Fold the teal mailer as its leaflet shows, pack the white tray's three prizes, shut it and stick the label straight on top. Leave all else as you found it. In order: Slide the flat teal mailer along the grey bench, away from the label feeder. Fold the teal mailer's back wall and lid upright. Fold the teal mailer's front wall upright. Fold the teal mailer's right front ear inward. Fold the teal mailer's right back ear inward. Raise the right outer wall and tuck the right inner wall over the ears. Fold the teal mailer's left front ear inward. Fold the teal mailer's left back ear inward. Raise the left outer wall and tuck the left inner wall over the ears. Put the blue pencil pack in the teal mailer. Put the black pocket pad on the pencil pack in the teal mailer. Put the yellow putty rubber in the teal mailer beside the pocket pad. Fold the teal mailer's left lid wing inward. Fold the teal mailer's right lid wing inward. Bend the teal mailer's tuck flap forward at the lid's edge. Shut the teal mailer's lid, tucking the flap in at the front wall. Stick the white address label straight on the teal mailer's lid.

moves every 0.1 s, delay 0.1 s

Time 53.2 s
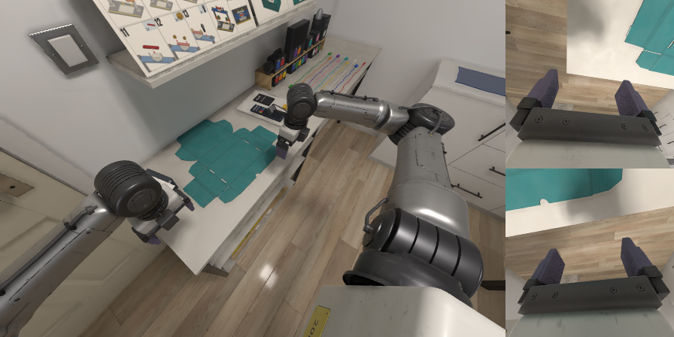C556 R531621353500600500561500579094e611584339 L448615284500600500561500579094e406580214 E448556

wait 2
R500501500e500498500 L500501500e500498499
Re500496499 Le500497499
Re501493499 Le500495499
Re501491499 Le501495499
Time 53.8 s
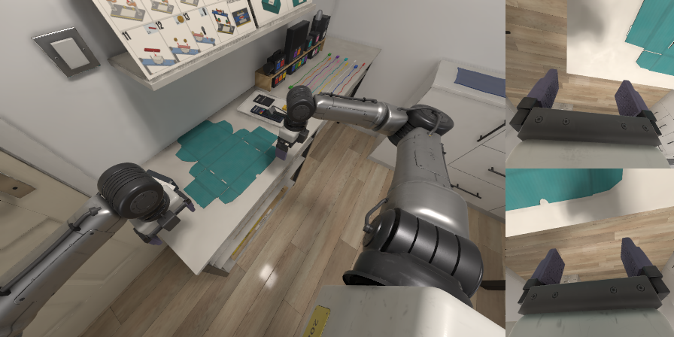C556 R531623353500600500561500579094e611586339 L448617284500600500561500579094e406582214 E448556

Re501489498 Le500493499
Re501486498 Le500490498
Re501486498 Le500490498
Re500487499 Le501491498
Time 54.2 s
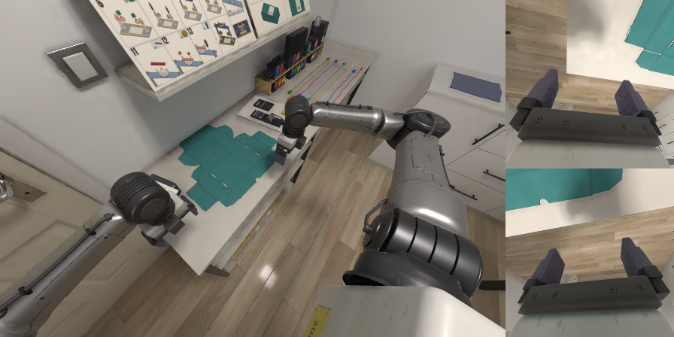C556 R531631353500600500561500579094e611589338 L448625284500600500561500579094e406586214 E448556

Re500488499 Le501492499
Re500490499 Le501492499
R500499500e500492499 L500499500e501493499
Re500494499 Le501494499
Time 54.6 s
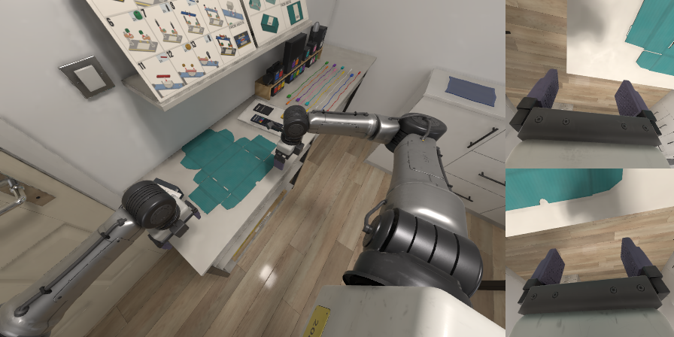C556 R531638353500600500561500579094e611591338 L448632284500600500561500579094e406590213 E448556

hold
hold
hold
hold
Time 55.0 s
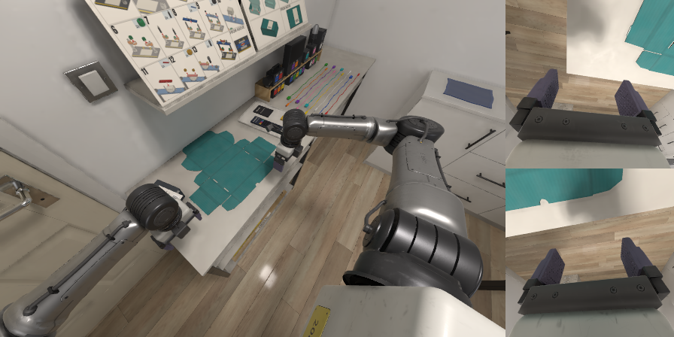C556 R531640353500600500561500579094e611592337 L448635284500600500561500579094e407591213 E448556

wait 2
B500497500
B500489500
B500478500
B500467500
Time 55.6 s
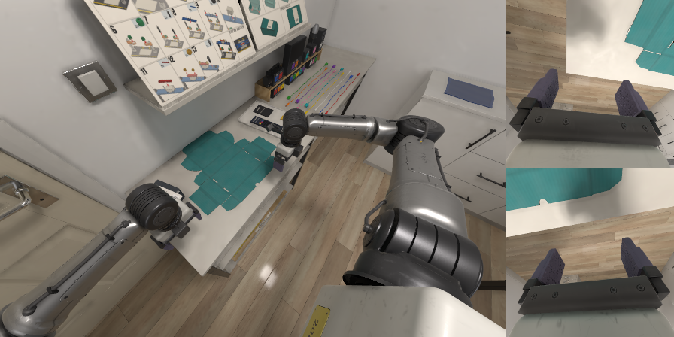C556 R531640352500600500561500579094e612592338 L448634283500600500561500579094e407591213 E448556

B500457500
B500449500
B500442500
B500436500
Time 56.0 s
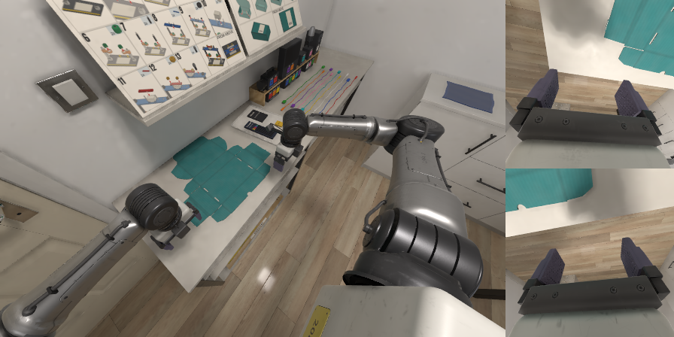C556 R531640353500600500561500579094e611592338 L448634283500600500561500579094e407591213 E448556

B500431500
B500429500
B500428500
B500429500
